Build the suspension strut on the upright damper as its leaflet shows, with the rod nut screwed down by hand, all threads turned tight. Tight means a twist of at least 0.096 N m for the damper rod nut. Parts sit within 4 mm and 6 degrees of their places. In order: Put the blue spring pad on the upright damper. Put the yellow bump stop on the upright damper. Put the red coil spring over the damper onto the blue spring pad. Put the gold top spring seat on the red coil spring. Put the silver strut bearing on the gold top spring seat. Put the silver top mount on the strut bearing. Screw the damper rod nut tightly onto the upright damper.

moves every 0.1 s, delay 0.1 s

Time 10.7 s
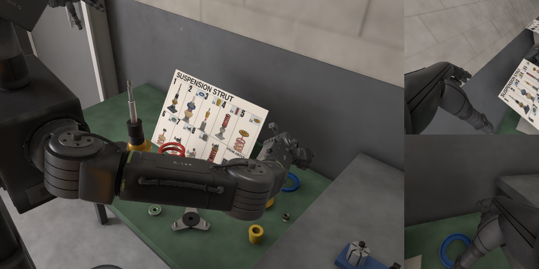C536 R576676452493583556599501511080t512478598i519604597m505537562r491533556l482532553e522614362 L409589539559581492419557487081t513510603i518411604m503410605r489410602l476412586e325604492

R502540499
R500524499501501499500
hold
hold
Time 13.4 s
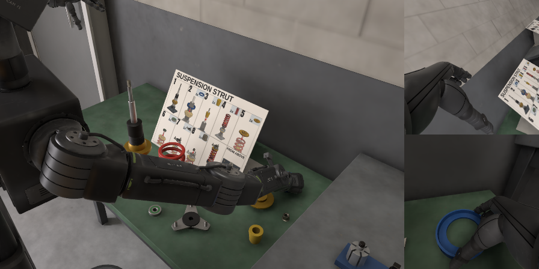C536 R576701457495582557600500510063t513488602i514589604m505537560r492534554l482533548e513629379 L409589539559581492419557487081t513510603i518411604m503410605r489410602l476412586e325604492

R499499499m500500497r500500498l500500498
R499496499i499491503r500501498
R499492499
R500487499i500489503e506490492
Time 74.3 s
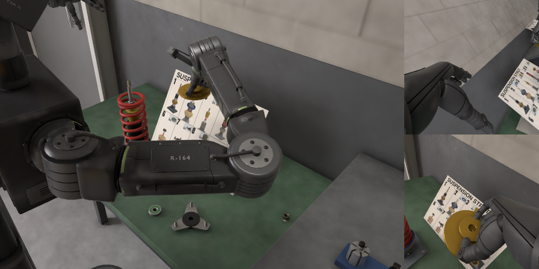C536 R492610458465593513536501593024t514515591i513564591m505538553r491536547l482535543e525594363 L409588539559581492419557487081t513510603i518411604m503410605r489410602l476412586e325603492

R435478520500484500500e492479548
R433481520500484501500e489484550
R433485521500484501500e485485552
R433490520500484501500
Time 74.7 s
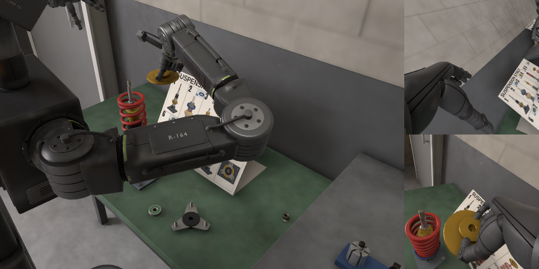C536 R470603466463593505518502598024t514515591i513564591m505538553r491536547l482535543e521587380 L409589539559581492419557487081t513510603i518411604m503410605r489410602l476412586e325604492

R437496520500485500500
R448503515500487500500
R463509511500491501500
R479508505501495501500
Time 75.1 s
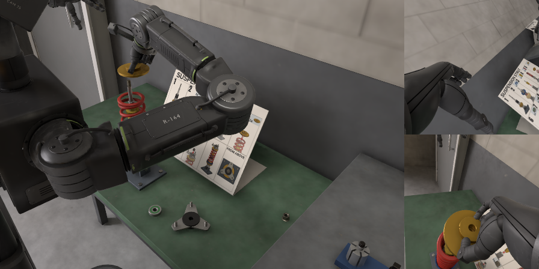C536 R451604471463593498503503600024t515515591i513564591m505538553r491536547l482535543e515585394 L409589539559581492419557487081t513510603i518411604m503410605r489410602l476412586e325604492

hold
hold
hold
hold
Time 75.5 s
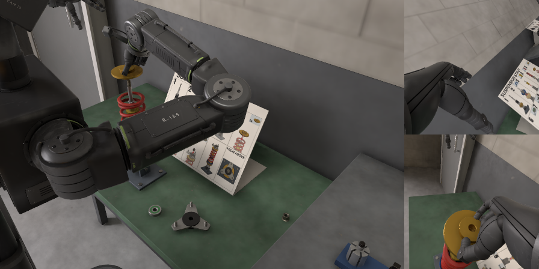C536 R449605472462593499501502600024t514515591i513564591m505538553r491536547l482535543e515586395 L409589539559581492419557487081t513510603i518411604m503410605r489410602l476412586e325604492

R500504498501500500500
R500509497
R501513497
R501514498501500500500
R501516498
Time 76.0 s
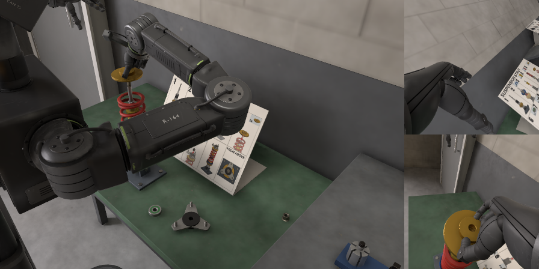C536 R449608472462593499501501600024t514515591i513564591m505538553r491536547l482535543e515589395 L409589539559581492419557487081t513510603i518411604m503410605r489410602l476412586e325604492

R500518498
R499521498
R500523498
R500523499
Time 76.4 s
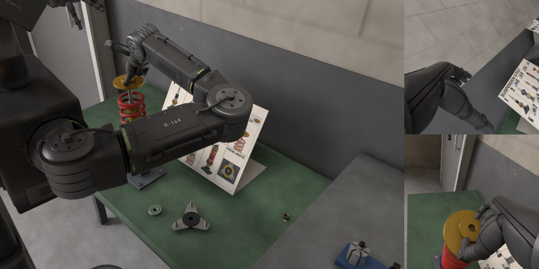C536 R449615472462593500501501600024t514515591i513564591m505538553r491536547l482535543e516593394 L409589539559581492419557487081t513510603i518411604m503410605r489410602l476412586e325604492

R500522499
R499518498
R500515498
R500513498
